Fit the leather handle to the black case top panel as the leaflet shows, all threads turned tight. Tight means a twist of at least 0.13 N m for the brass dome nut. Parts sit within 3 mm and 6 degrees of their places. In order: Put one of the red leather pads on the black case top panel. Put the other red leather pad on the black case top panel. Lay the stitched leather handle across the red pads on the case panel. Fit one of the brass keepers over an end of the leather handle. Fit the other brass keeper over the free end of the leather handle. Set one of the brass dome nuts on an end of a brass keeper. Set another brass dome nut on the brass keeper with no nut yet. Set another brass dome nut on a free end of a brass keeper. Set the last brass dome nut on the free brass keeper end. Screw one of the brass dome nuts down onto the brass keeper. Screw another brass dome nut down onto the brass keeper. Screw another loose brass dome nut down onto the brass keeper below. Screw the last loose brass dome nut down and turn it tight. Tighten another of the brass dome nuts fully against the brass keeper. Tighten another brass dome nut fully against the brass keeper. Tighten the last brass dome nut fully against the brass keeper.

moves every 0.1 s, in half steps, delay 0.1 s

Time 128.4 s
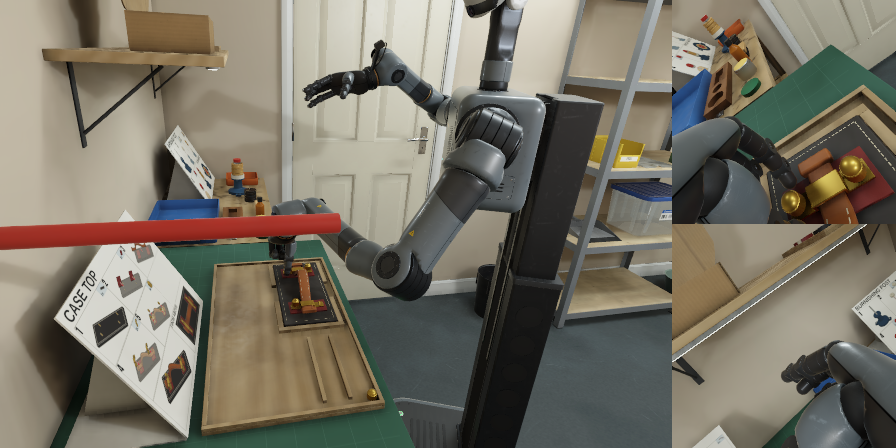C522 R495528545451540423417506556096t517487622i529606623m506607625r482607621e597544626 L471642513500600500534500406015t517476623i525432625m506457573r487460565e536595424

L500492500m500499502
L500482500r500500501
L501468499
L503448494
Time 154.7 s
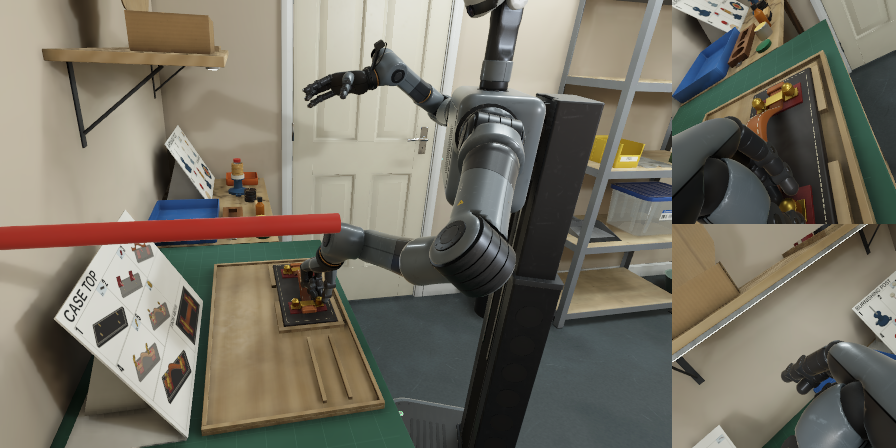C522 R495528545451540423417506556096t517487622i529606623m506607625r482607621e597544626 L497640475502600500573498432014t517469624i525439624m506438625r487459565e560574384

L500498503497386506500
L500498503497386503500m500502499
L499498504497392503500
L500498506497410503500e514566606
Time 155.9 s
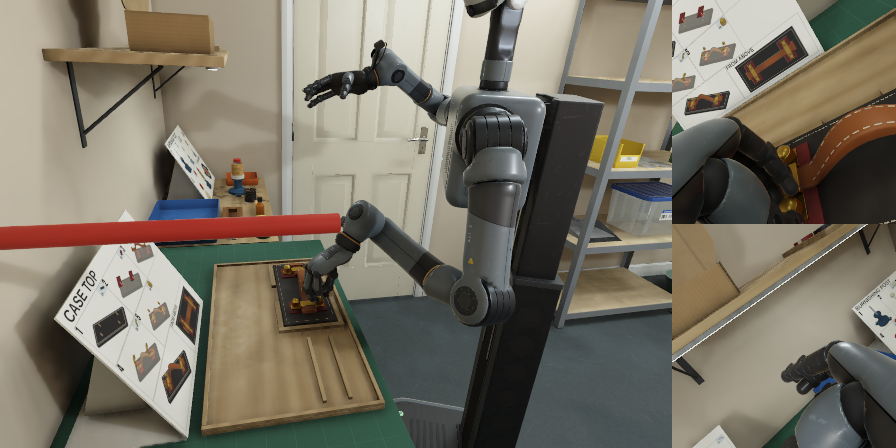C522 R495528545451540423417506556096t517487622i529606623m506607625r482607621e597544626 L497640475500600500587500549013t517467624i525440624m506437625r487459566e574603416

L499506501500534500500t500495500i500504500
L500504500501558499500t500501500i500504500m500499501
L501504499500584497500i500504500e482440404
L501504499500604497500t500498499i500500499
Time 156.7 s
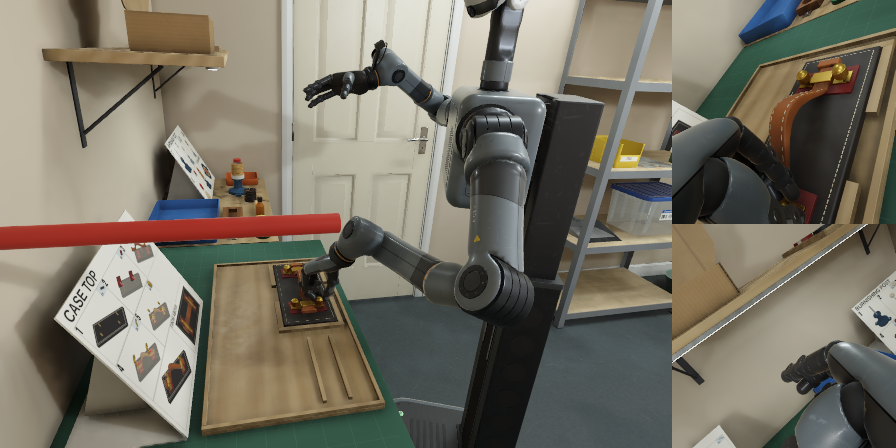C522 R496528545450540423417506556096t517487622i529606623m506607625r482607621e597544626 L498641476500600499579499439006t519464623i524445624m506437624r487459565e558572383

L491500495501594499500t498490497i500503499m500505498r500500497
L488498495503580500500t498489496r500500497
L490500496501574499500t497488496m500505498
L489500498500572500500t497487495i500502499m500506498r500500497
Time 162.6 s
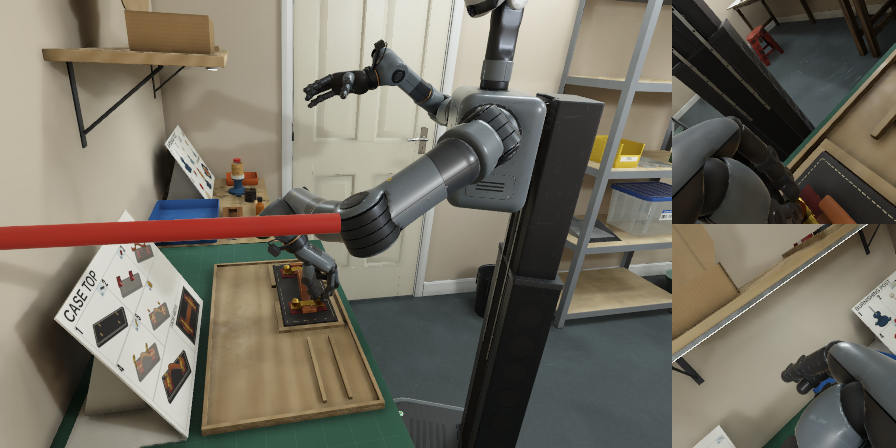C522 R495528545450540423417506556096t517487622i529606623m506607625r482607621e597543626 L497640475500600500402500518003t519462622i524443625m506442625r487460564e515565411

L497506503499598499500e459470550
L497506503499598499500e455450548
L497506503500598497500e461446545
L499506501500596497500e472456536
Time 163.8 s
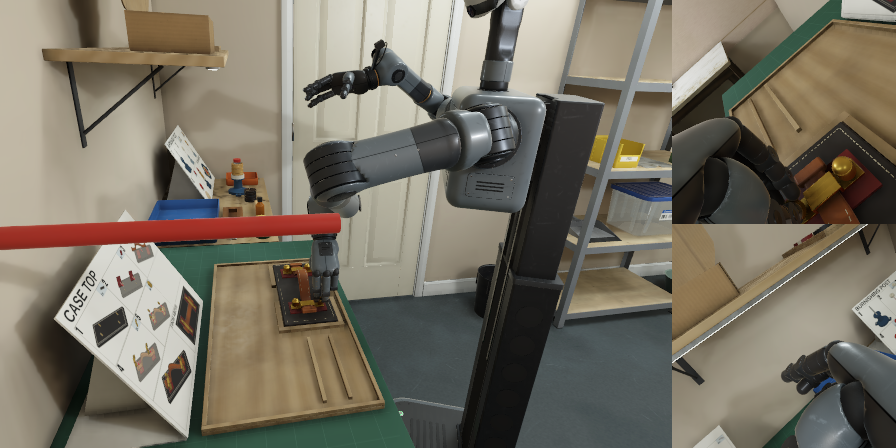C522 R495528545450540423417506556096t517487622i529606623m506607625r482607621e597544626 L497640475500600500483500599003t519462622i524444625m506442625r487460562e502548426

L500496503500490500500t500499500i500501500m500502499
L500498503500470500500t500501500i500499500m500499500
L499500501500448500500i500498500
L499500501500424500500t500502500i500497500m500498500
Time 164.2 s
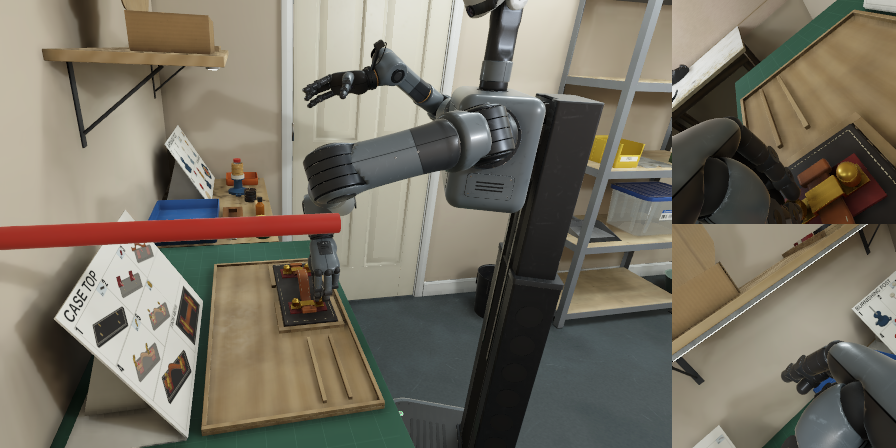C522 R495528545451540423417506556096t517487622i529606623m506607625r482607621e597544626 L497640476500600500461500592005t518463622i524443625m506440626r487460562e503549425

L500502500500404500500t500502500i500497500
L500502497500396500500t500501500e514508467
L500500497500396500500t500499500
L500500497500396500500t500499500
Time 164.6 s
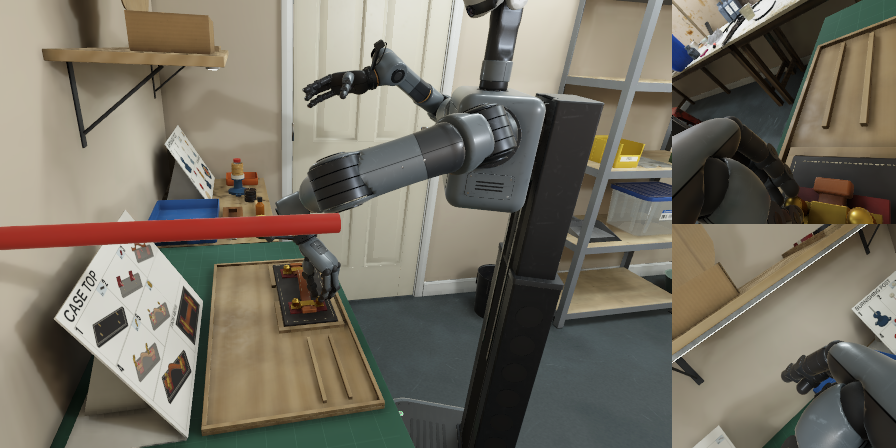C522 R495528545451540423417506556096t517487622i529606623m506607625r482607621e597543626 L496640475500600499408500539008t518464622i525440625m506439626r487460562e506552418

L500500497501396501500e529496439
L500500497501396501500
L501500499501398501500
L501502499500414500500
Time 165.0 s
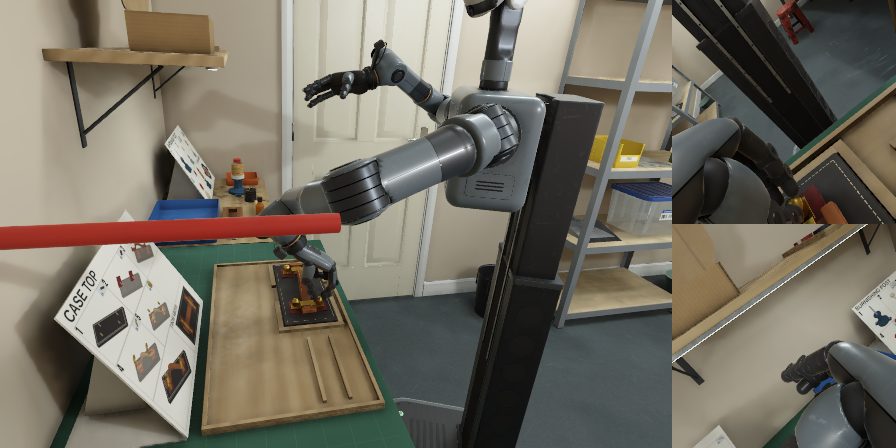C522 R495528545451540423417506556096t517487622i529606623m506607625r482607621e597544626 L496640475500600499408500462008t518463622i525440625m506439626r487460562e514551404

L501502499500438500500e528484458
L501500499501466501500
hold
hold
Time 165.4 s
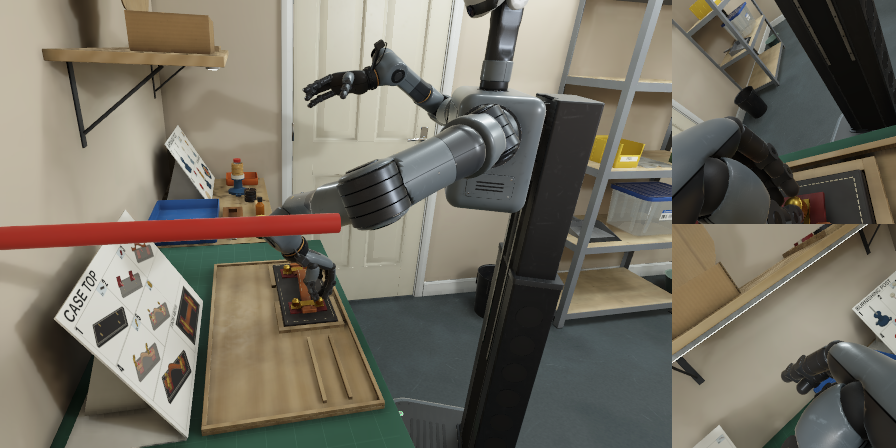C522 R495528545451540423417506556096t517487622i529606623m506607625r482607621e597544626 L496640475500600500423500436008t518464622i525440625m506439626r487460562e518548398

Lt501499499
hold
Le510518495
L501500501e519536491
Le524544492
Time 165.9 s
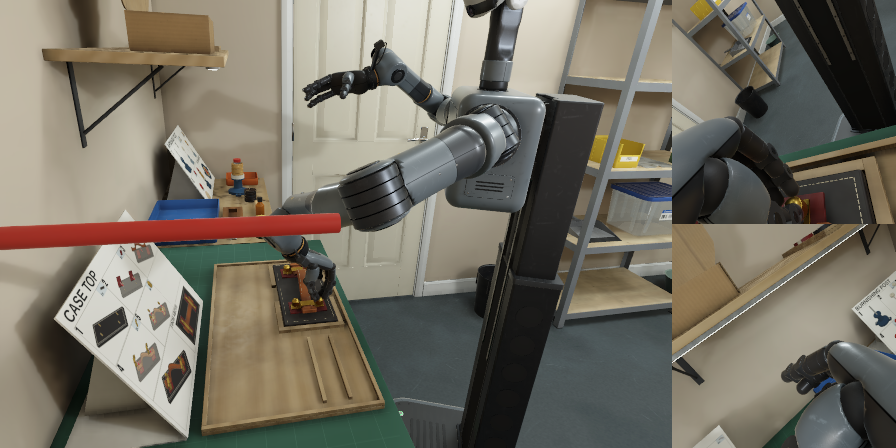C522 R495528545451540423417506556096t517487622i529606623m506607625r482607621e597544626 L496640475500600500423500436007t519463622i525440625m506439626r487460562e520552397

Lt500500501e525546493
L500502500e525548496
Le523542499
hold
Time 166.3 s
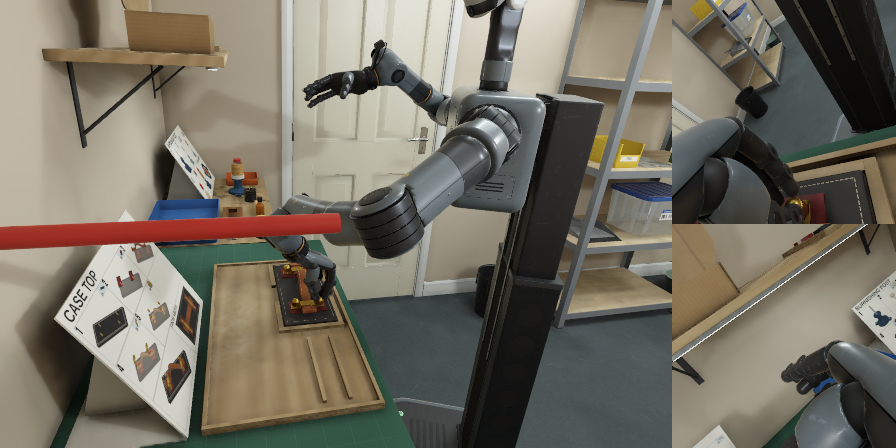C522 R495528545451540423417506556096t517487622i529606623m506607625r482607621e597544626 L496640475500600500423500436007t519463622i525440625m506439626r487460562e525562396

Lt499500500
hold
hold
L500504500500506500500t498504501i500505500m500507499r500500505
L500508500500514500500
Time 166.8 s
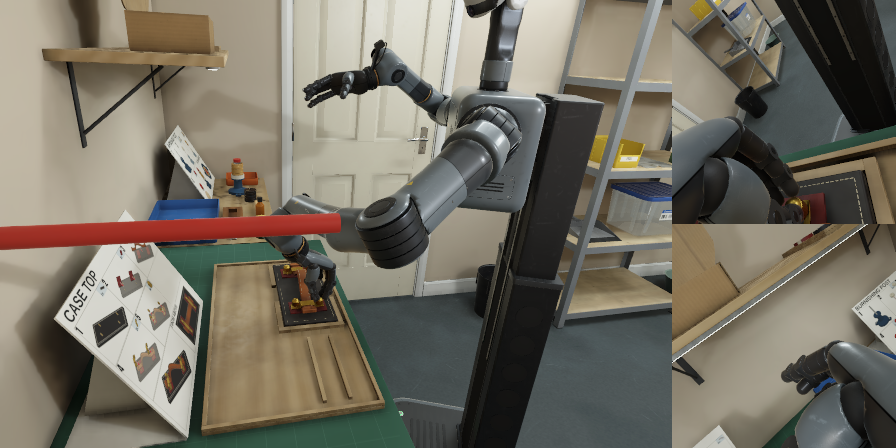C522 R495528545451540423417506556096t517487622i529606623m506607625r482607621e597544626 L496640475500600500423500437007t519463622i525440625m506439626r487460562e525562397

L499508501500532500500i499505500m500507499
L497506500500554500500t499499500i500502499m500502499r500500501
L496506499500578500500t500492498i500503499m500502499r500500498
L496506499499598499500r500500497
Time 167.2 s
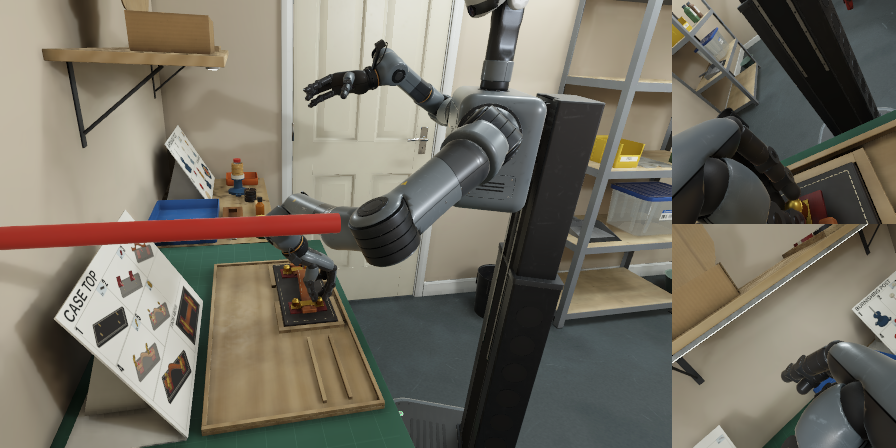C522 R495528545450540423417506556096t517487622i529606624m506607625r482607621e597543626 L497640475500600500407500464007t517467624i524443625m506445625r487460567e520564404

L494504500499608499500r500500497
L496504502499610499500t501494498i500504498r500500497e460494561
L496504502500610500500i500505498r500499498e457472555
L497504500500606500500e455452551
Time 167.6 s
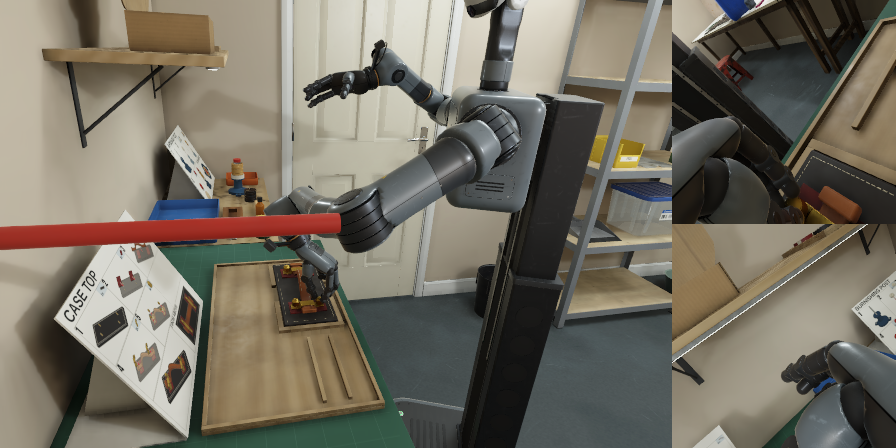C522 R495528545450540423417506556096t517487622i529606623m506607625r482607621e597544626 L497641475500600500409500542006t518465623i525441625m506444625r487460563e511562417

L497504500500590500500e466454539
L497504500500566500500e474458531
L496504499500538500500
hold
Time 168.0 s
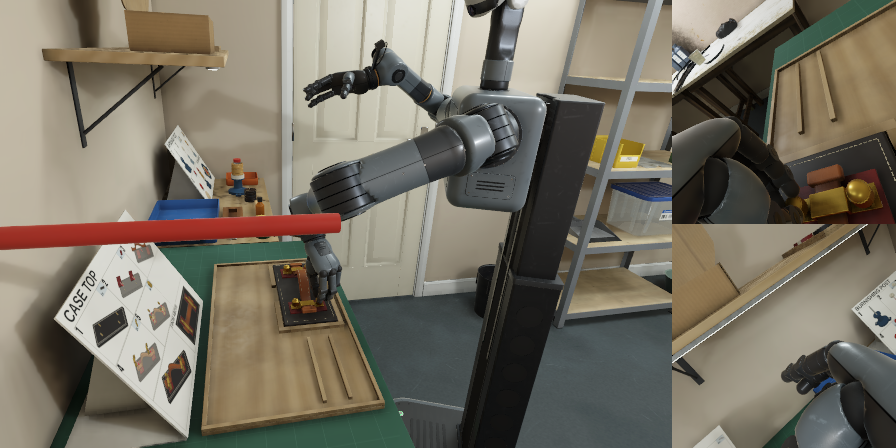C522 R495528545450540423417506556096t517487622i529606623m506607625r482607621e597543626 L497641476500600500449500586006t518465623i525441625m506444625r487459562e505553423

hold
L496498502500496500500t500496499i500505499m500502499
L496494502500488500500t500499500i500501500m500501500
L496496502500468503500t500501500i500499500m500499500
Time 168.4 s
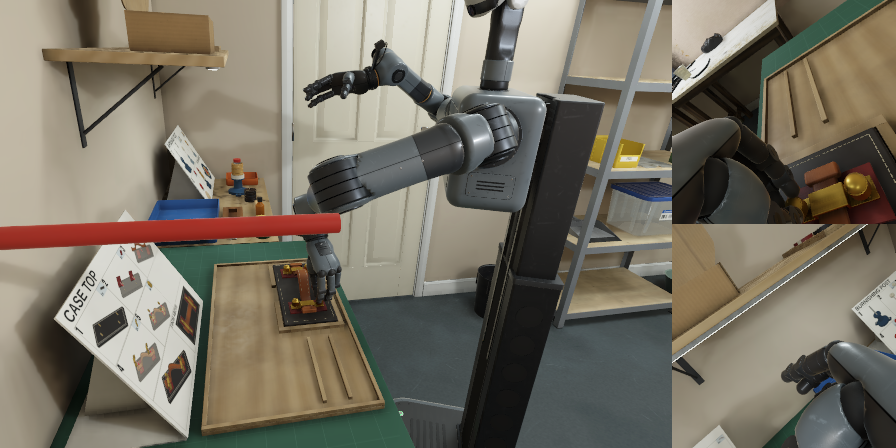C522 R495528545450540423417506556096t517487622i529606623m506607625r482607621e597543626 L497640475501600500449501586006t518464623i525441625m506443625r487459562e505553423

L497500500500446503500t500503500i500498500
L499500499500420500500t500504500i500497500m500499499e510502474
L499500499500400500500t500502500
L497500497501392501500t500499500i500498500m500498500
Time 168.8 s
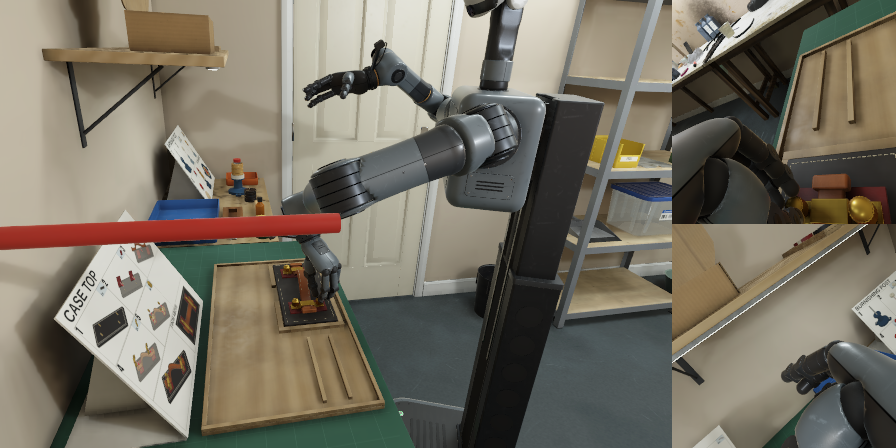C522 R495528545450540423417506556096t517487622i529606623m506607625r482607621e597544626 L496640476500600499415500552010t518467623i525439625m506442625r487459562e507554418

L498502496501390501500t500499501m500497500r500500501
L501500496500390500500m500497500e537490431
L503500497500394500500m500497500r500500502
L501500499501412501500t500501500m500499500r500501502
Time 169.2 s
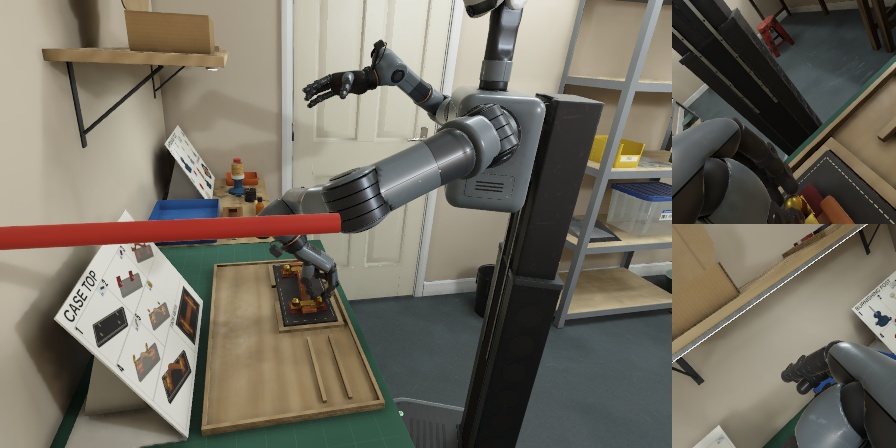C522 R495528545451540423417506556096t517487622i529606623m506607625r482607621e597544626 L496640475500600499404500472012t518466623i525437625m506439625r487459563e515553404

L501500499501434501500t499501500r500501503
L500498500501464499500i500501499
L500500500501488499500t499501500
hold
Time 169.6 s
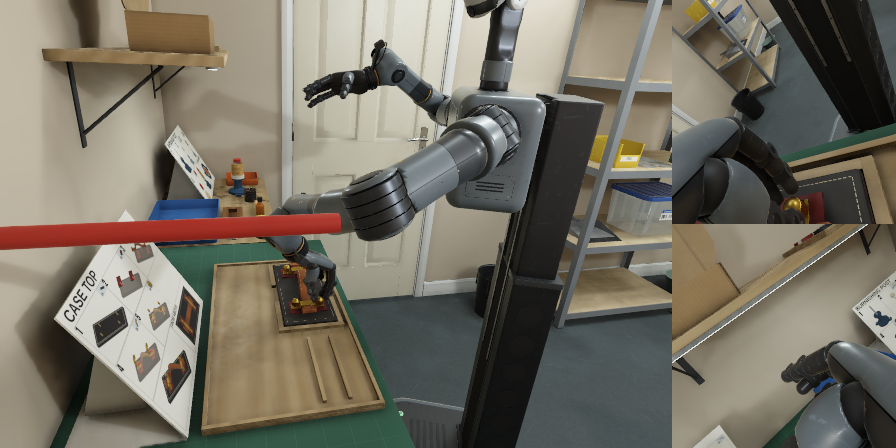C522 R495528545451540423417506556096t517487622i529606623m506607625r482607621e597544626 L496640475500600500423500436013t517467623i525438625m506438625r487460566e520552397

Lt500501500
hold
Le507512498
Le515528495
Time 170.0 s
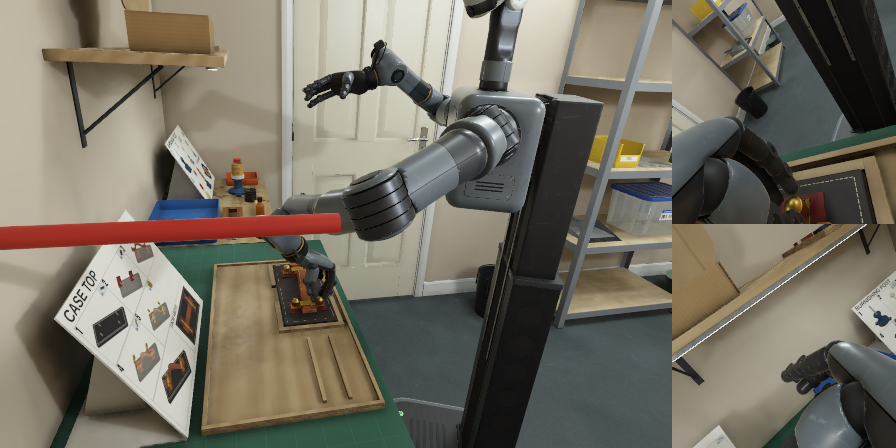C522 R495528545451540423417506556096t517487622i529606624m506607625r482607621e597543626 L496640475500600500423500436014t517468623i525438624m506438625r487460566e520553397

L501500501e521538495
Le523540496
hold
Le507512498
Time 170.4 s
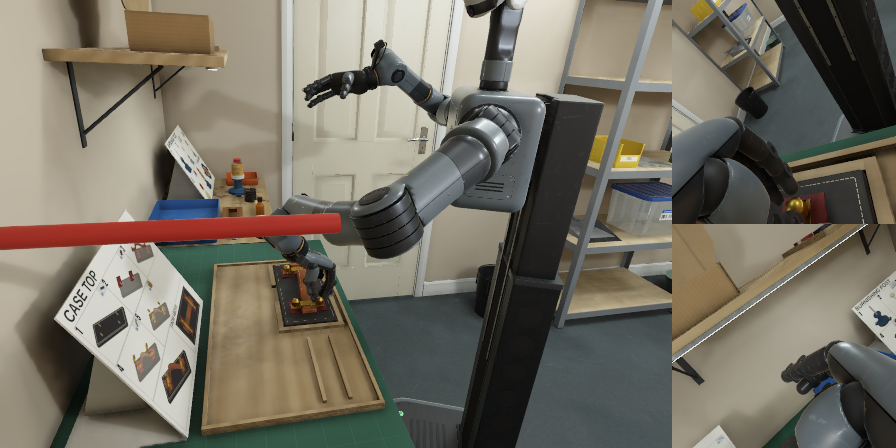C522 R495528545451540423417506556096t517487622i529606623m506607625r482607621e597543626 L496640475500600500423500436014t517468623i525438624m506438625r487460566e524560396

hold
hold
L500500500i500499500m500502499
L500504500500506500500t500495500i500504500m500506499
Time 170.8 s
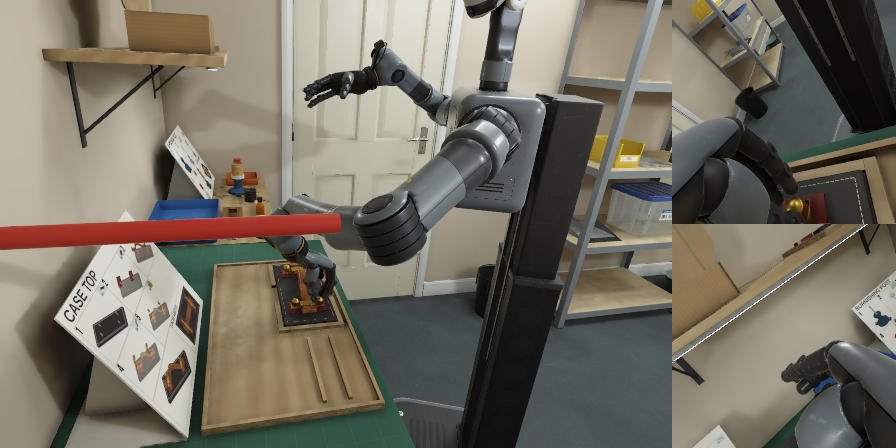C522 R495528545451540423417506556096t517487622i529606623m506607625r482607621e597544626 L496640475500600500423500436014t517468623i525438624m506438625r487460566e525561396

L499508499500514500500
L499506499500530500500t500495500m500505500
L500504500500552500500t500501500i500499500m500504500
L500504500500576500500t500494498i500503499m500502499
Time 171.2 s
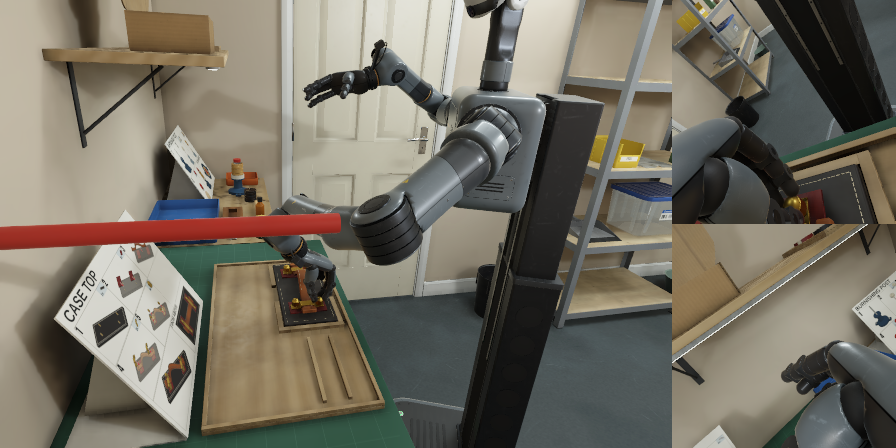C522 R495528545450540423417506556096t517487622i529606623m506607625r482607621e597544626 L496641475500600500413500451008t517466624i525440625m506443625r487460566e521563401

L497504500500596500500t500492498i500504499r500500498
L497502500499604499500m500501499r500500497e457498564
L500502500499606499500i500505499m500503499
L500504500499606499500r500499498e467490554
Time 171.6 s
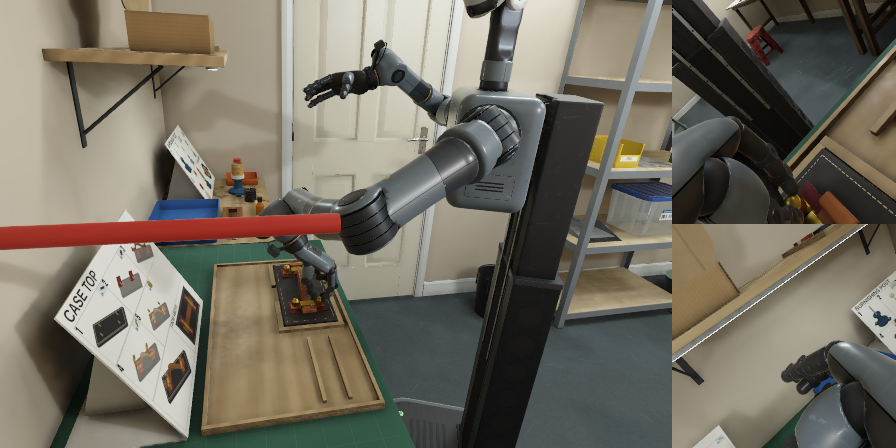C522 R495528545450540423417506556096t517487622i529606623m506607625r482607621e597543626 L496641475500600500402500520007t517464624i525439625m506442625r487460564e513563414

L500502500500606500500e462466550
L499502499500606500500e461448545
L499502499500602500500e465442541
L499502499500584500500t501493498i500506498m500504498r500500498e476456529
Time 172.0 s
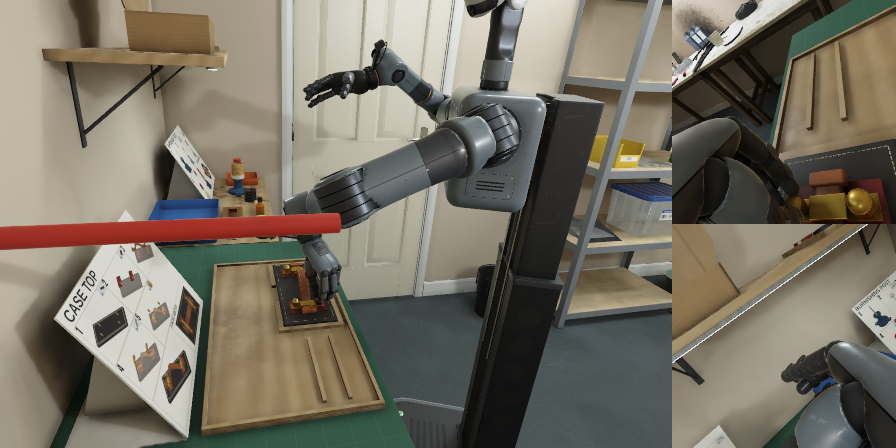C522 R495528545450540423417506556096t517487622i529606623m506607625r482607621e597543626 L497641476500600500447500585007t517464624i525440625m506443625r487459563e505553423

L499502499500562500500e484466520
L499502499500534500500
L497502500500512500500
hold
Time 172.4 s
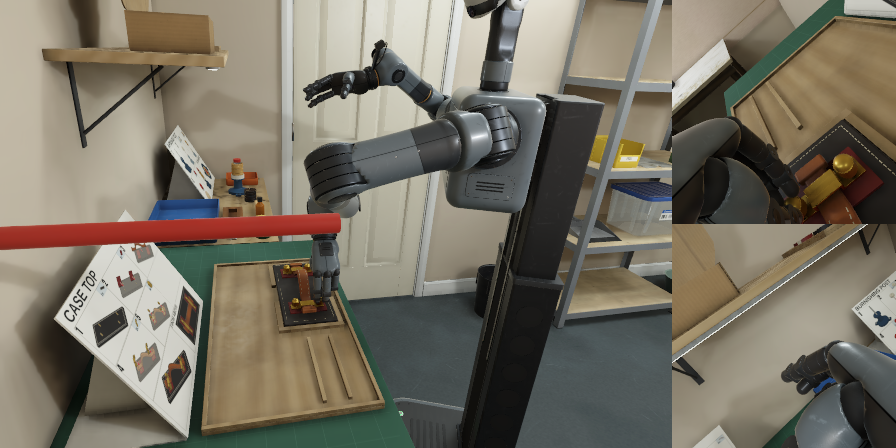C522 R495528545450540423417506556096t517487622i529606623m506607625r482607621e597544626 L497641476500600500484500599006t517464624i525441625m506443625r487459561e503549426

hold
L497496500499494501500t500497499i500502499m500502499
L497492500499486501500t500501500i500501500m500501500
L497496500500468500500i500498500m500499500
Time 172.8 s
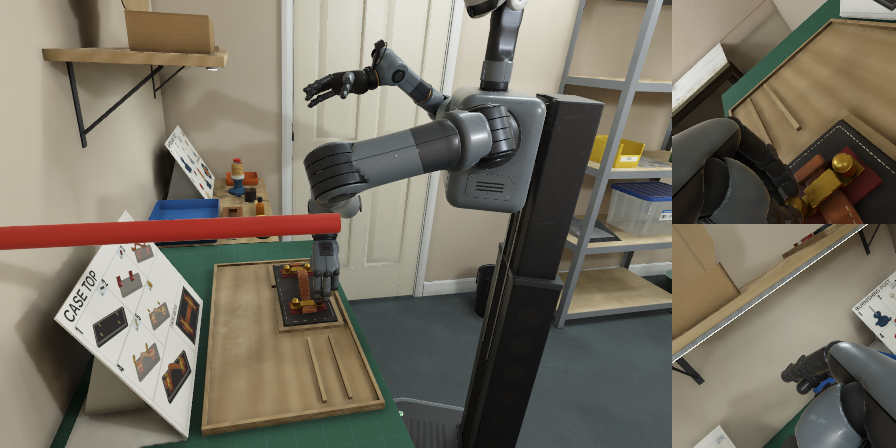C522 R495528545450540423417506556096t517487622i529606623m506607625r482607621e597544626 L497640476500600499482501598006t517464624i525442624m506442625r487459561e503549426

L497500500501446501500t500503500i500497500m500498499
L497502500501422501500t500503500i500496500m500498499
L499502499500402500500t500503500m500498499e510510477
L499500499500396500500i500499500m500499500
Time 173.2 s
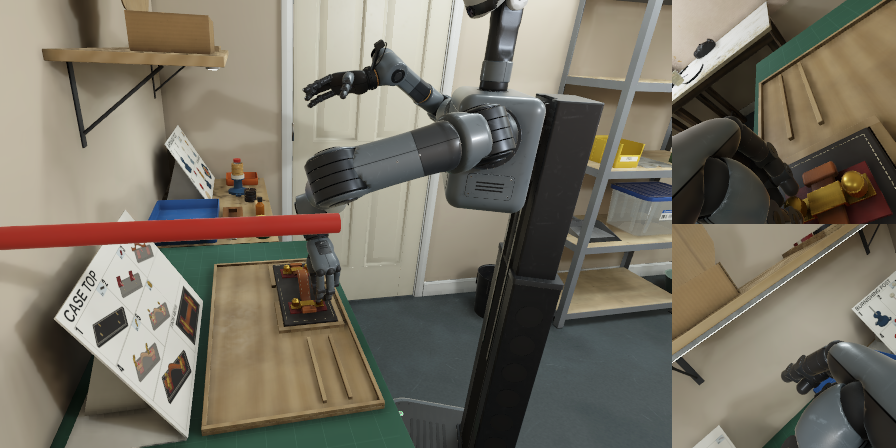C522 R495528545450540423417506556096t517487622i529606623m506607625r482607621e597544626 L496640476500600500439500579012t517467624i525438624m506439625r487459561e504551423

L501500499500394500500m500498500r500500502
L503500497500392500500r500501503
L500500497501392501500r500501504e529494439
L500500497501394501500r500500503
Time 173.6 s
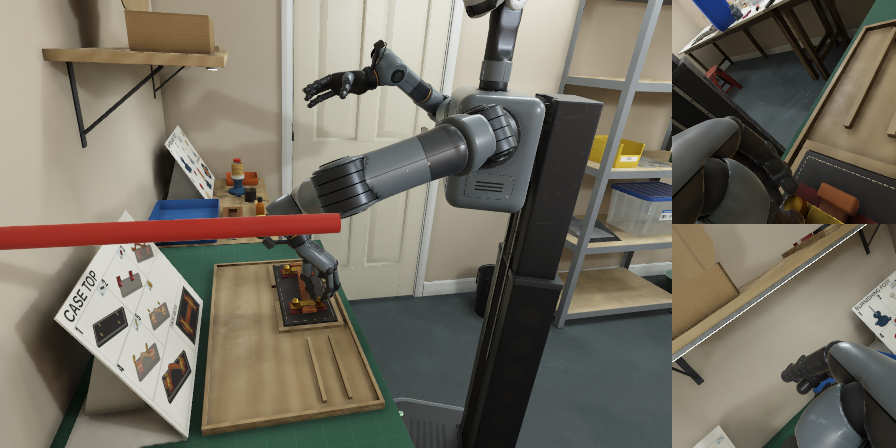C522 R495528545451540423417506556096t517487622i529606623m506607625r482607621e597544626 L496640475500600499401500510014t517468624i525438624m506438624r487460563e509551412

L503500497500398500500m500501500r500500503
L503500497500414500500
L503498500503436500500e529486456
L503498500503464500500
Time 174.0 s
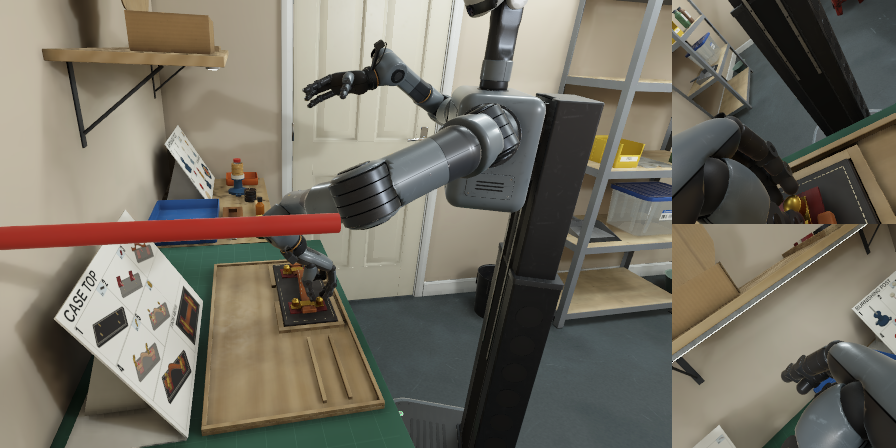C522 R495528545451540423417506556096t517487622i529606623m506607625r482607621e597544626 L496640475500600499417499445014t517468624i525438624m506438624r487460566e517549399

hold
hold
L499500501500500500500
L500500500
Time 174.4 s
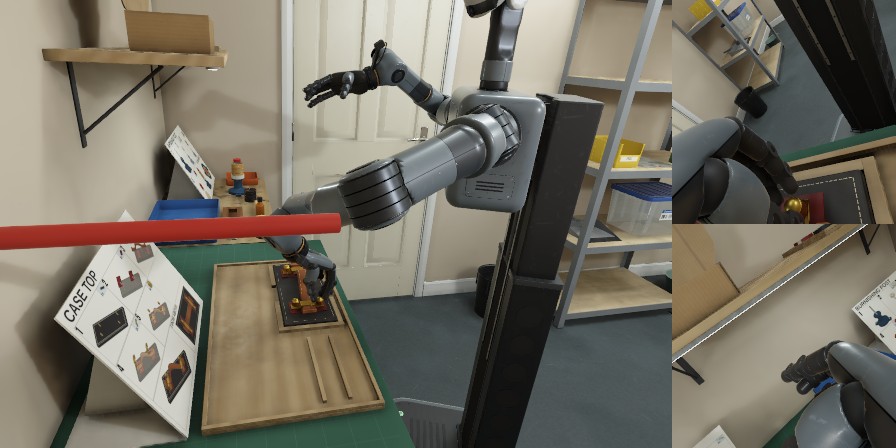C522 R495528545451540423417506556096t517487622i529606623m506607625r482607621e597544626 L496640475500600500423500436014t517468624i525438624m506439624r487460567e518549398

hold
Le510518495
Le519536491
L501502501e524544492
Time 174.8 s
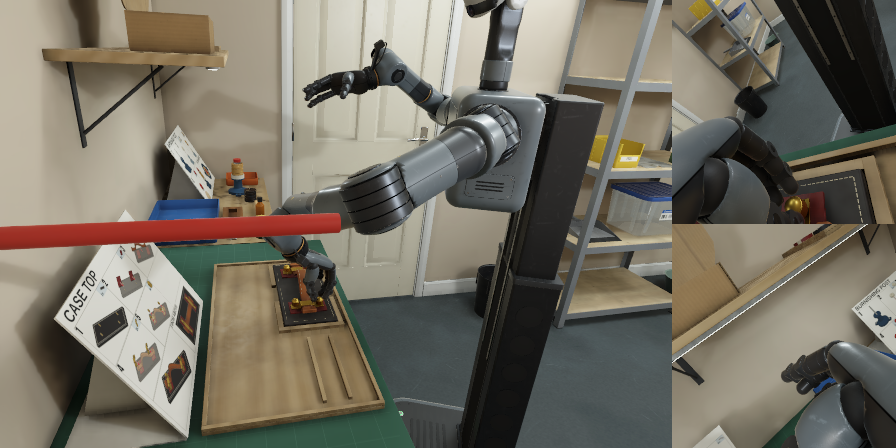C522 R495528545451540423417506556096t517487622i529606623m506607625r482607621e597544626 L496640475500600500423500436014t517468624i525438624m506439624r487460567e520552397

Le525546493
Le525546496
Le523540499
hold
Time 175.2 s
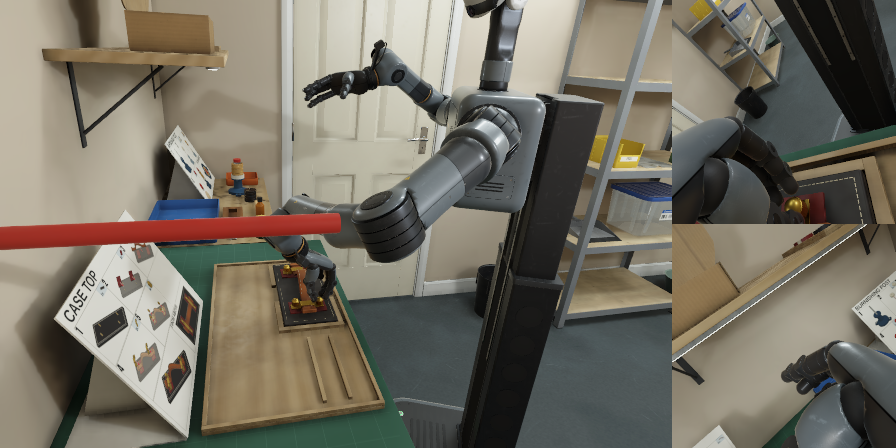C522 R495528545451540423417506556096t517487622i529606623m506607625r482607621e597543626 L496640475500600500423500436014t517468624i525438624m506439624r487460567e525562396

hold
hold
L500504500500506500500t500495500i500504500m500505500
L500506500500514500500
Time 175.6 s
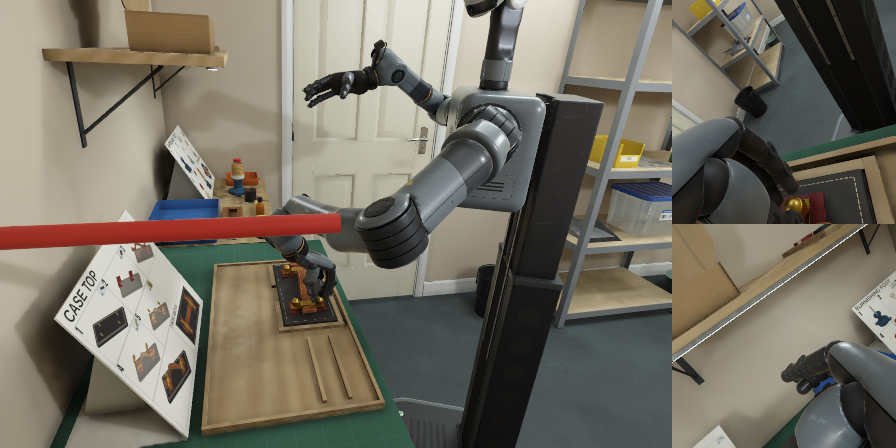C522 R495528545451540423417506556096t517487622i529606623m506607625r482607621e597543626 L496640475500600500422500438012t517467624i525439624m506440624r487460567e525563397

L499504499500532500500t500495500i500504500m500505500
L499502501500552500500t500498500i500501500m500501500
L499504501499578499500t501493498i500504499m500503499r500500499
L499504501499600499500m500502498r500500497
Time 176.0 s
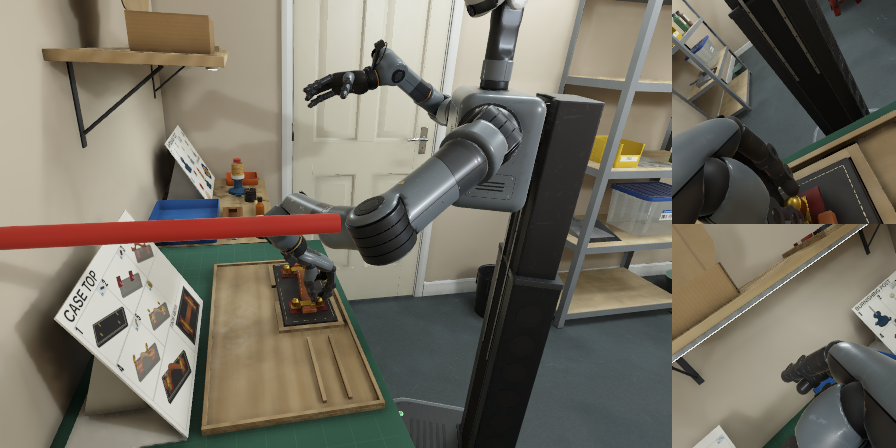C522 R495528545450540423417506556096t517487622i529606623m506607625r482607621e597543626 L496641475500600500404500472008t517465624i525440625m506443625r487460566e519564404

L499502501499608499500
L499502501500608500500t500494498r500500497e463496558
L499502501500610500500e458472554
L499502501499608499500e454448550
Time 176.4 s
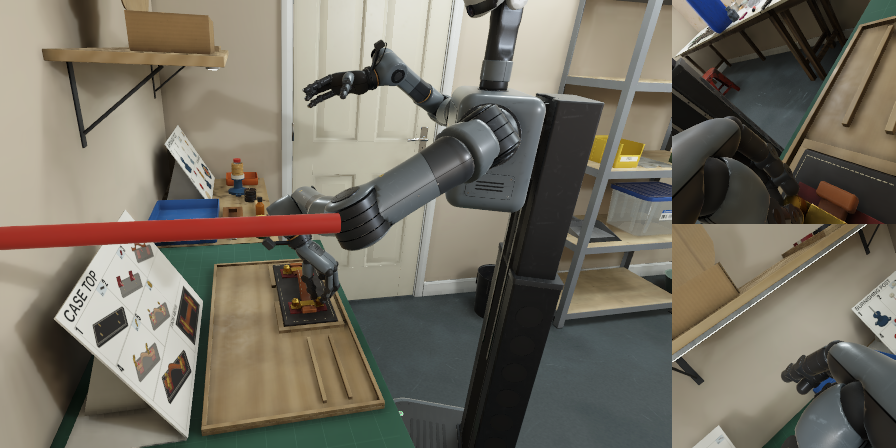C522 R495528545450540423417506556096t517487622i529606623m506607625r482607621e597543626 L496641475500600500414500552007t517464624i525439625m506442624r487460563e511562417

L500502500499588499500e465454538
L499500499499566499500e474458528
L499500499500536500500
L499502499500512500500t500494498i500505498m500504499r500499498
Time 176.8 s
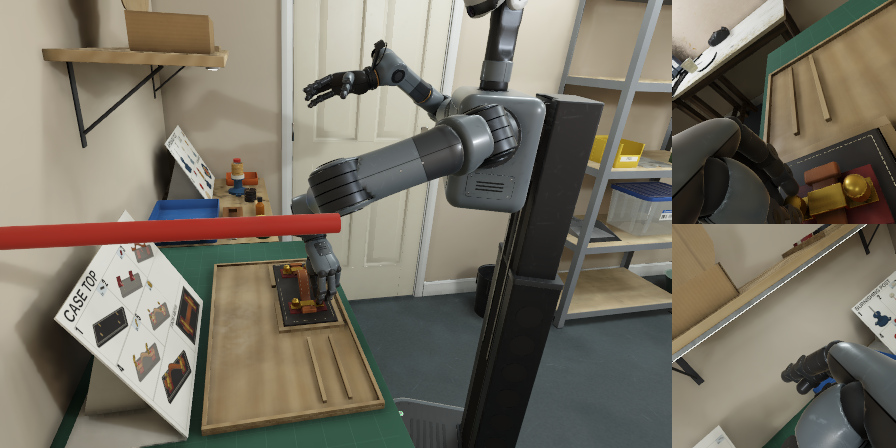C522 R495528546450540423417506556096t517487622i529606623m506607625r482607621e597544626 L497641476500600499450500587007t517464623i525439625m506442624r487460563e505554423

Lt500493498i500506498
Lt501492497r500499498
L497500500t501493498i500504499
L497496500500494500500t500498499i500501499m500501499r500500501
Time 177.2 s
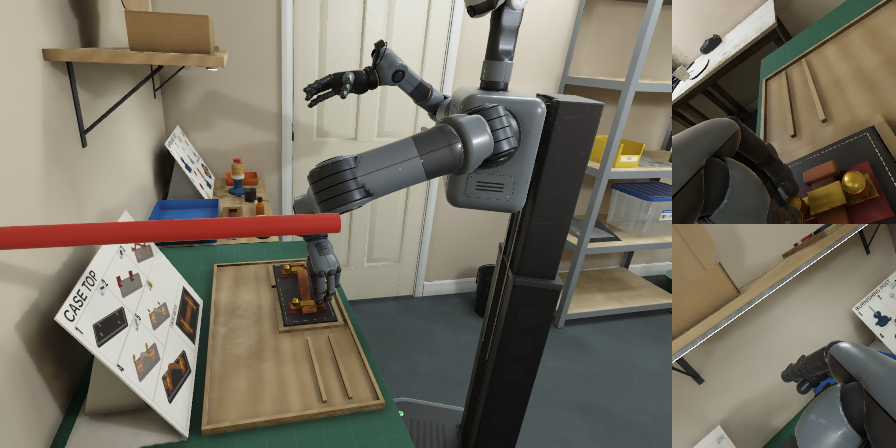C522 R495528545450540423417506556096t517487622i529606623m506607625r482607621e597544626 L497641476500600499451501587006t517464623i525440625m506442625r487459560e505554423

L497492500501488501500t500501500i500499500m500499500
L499494499501468501500t500502500i500498500
L499500499500444500500t500504500i500497500m500499499e504500490
L500502497500420500500i500499500m500498499r500501502
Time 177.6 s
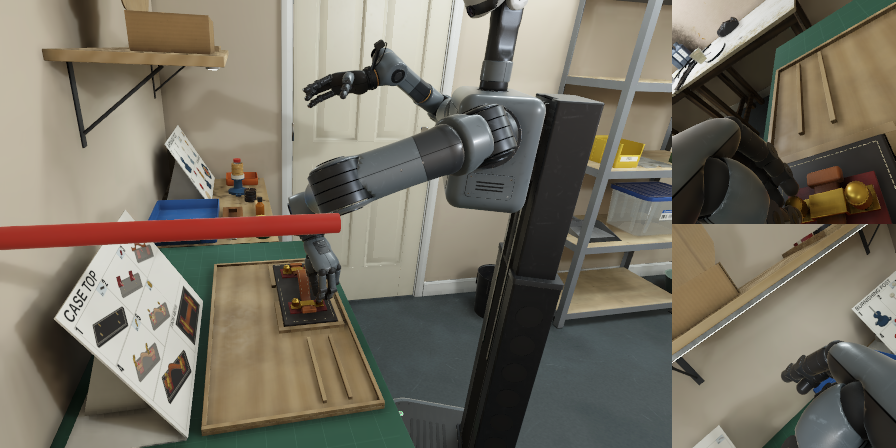C522 R495528545450540423417506556096t517487622i529606623m506607625r482607621e597544626 L496640476500600500431500573009t516465623i525438624m506441624r487459561e505554422

L499500499499402501500t500503500m500497500r500501503
L500500497500394500500r500501503
L501500496501390501500t500501501r500500503
L501500496501390501500e536492432
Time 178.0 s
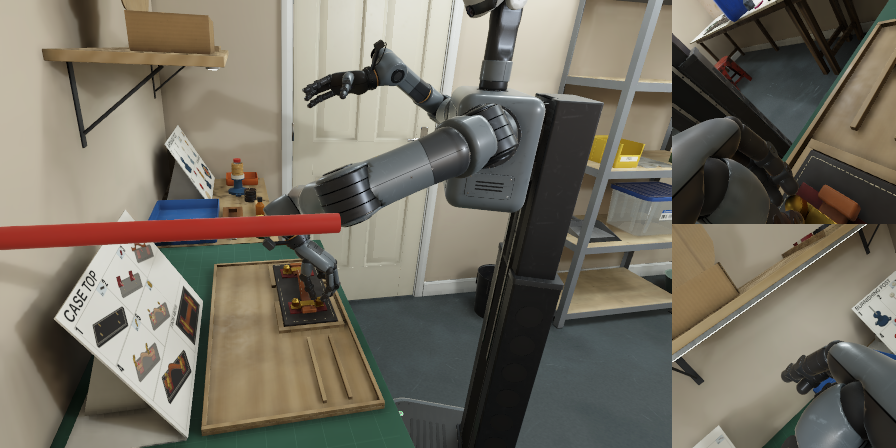C522 R495528545451540423417506556096t517487622i529606623m506607625r482607621e597544626 L496640475500600499400500503014t516468623i525438624m506438624r487460565e511555411

L503500497500394500500
L501500499500412500500r500500501
L503500500501436501500
L503500500503464500500
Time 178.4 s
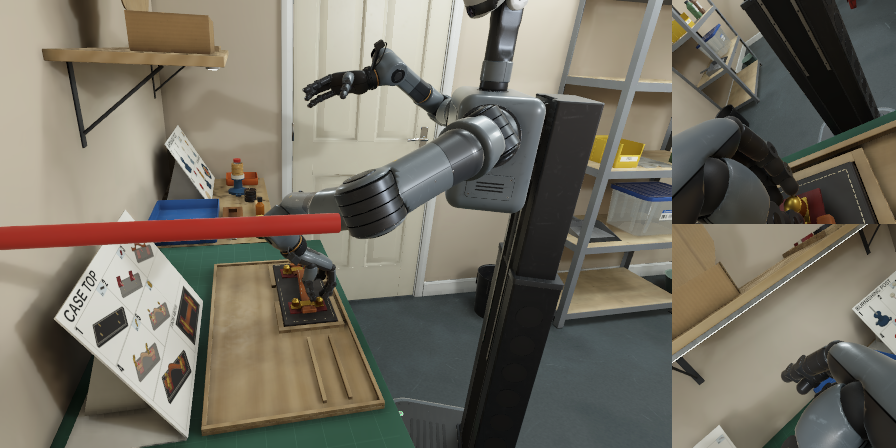C522 R495528545451540423417506556096t517487622i529606623m506607625r482607621e597544626 L496640475500600499420499440014t516468624i525438624m506438624r487460567e519552399

hold
hold
L500500500500500500500
L500500500
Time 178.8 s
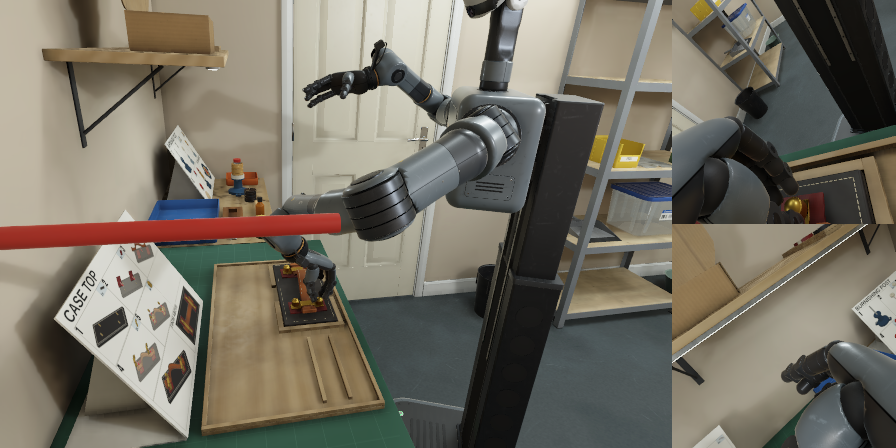C522 R495528545451540423417506556096t517487622i529606623m506607625r482607621e597544626 L496640475500600500423500436014t516468624i525438624m506438624r487460567e520552397

hold
hold
Le507512498
Le515528495
L501500501e521538495
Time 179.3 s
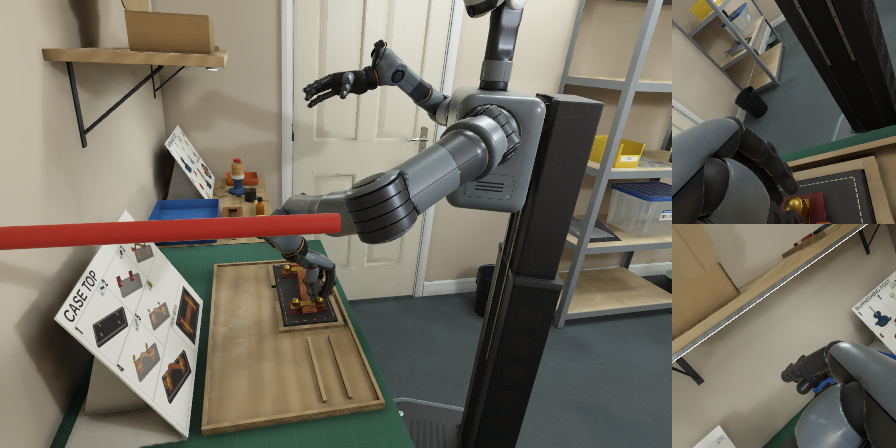C522 R495528545451540423417506556096t517487622i529606623m506607625r482607621e597544626 L496640475500600500423500436014t516468624i525438624m506438624r487460567e521555397

Le523540496
L500500500
Le507512498
hold
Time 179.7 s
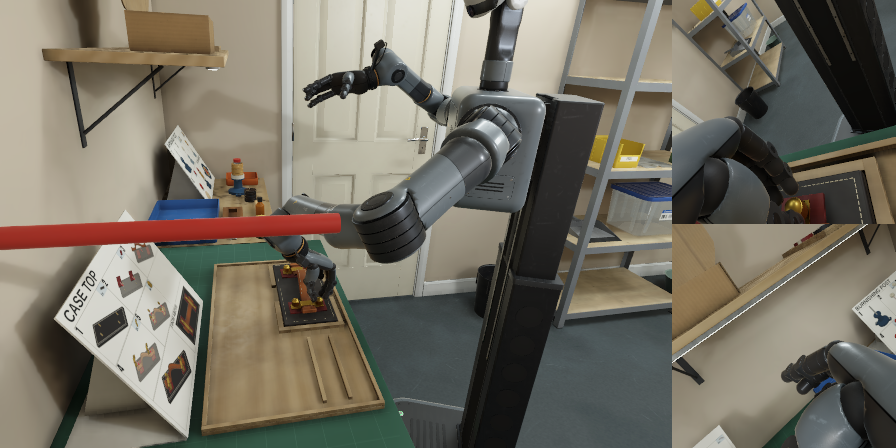C522 R495528545451540423417506556096t517487622i529606623m506607625r482607621e597544626 L496640475500600500423500436014t516468624i525438624m506438624r487460567e524561396

hold
L500500500t501498499
L500504500500506500500t501494499i500504500m500504500
L500508500500514500500t500495500
